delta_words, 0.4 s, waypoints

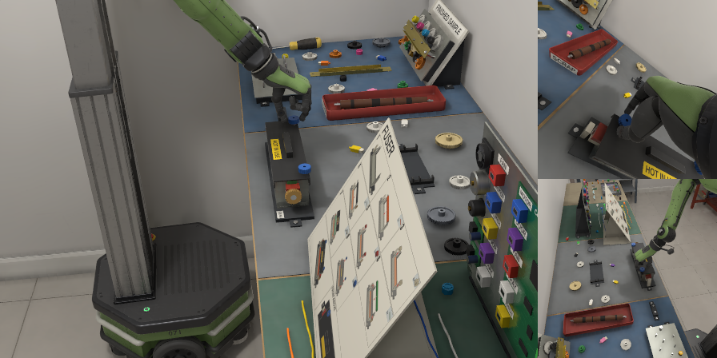R 15 743 1449, 0 100 0, 100 0 7, 15, tips 15 24 124, 15 65 125, 7 44 70, -10 42 61. Base. Camera 843, -3 53 85, 100 6 0

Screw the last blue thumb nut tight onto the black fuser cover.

R right 0 tipaway 0 close 8t484507500i516494500m500500499r500500500 B500500500
